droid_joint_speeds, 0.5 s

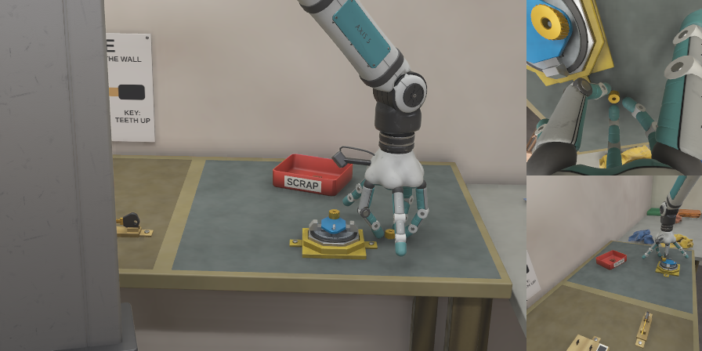R joints 75 67 71 0 42 10, 228 -621 16, 0 0 -100, 9 -100 0, 28, tips 0 -22 147, 112 -36 130, 13 18 147, -13 18 146, -113 -36 129. Torso joints 823. Camera -1098 -96 647, 91 -20 -35, -21 -98 1

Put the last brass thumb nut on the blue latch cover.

[0.00, 0.00, -0.01, 0.00, 0.00, 0.00, 0.90, 0.000, 0.015, 0.000, -0.002, 0.001, 0.002, -0.007, -0.008, 0.000, 0.006, -0.009, 0.000, 0.000, 0.000, 0.000, 0.000]
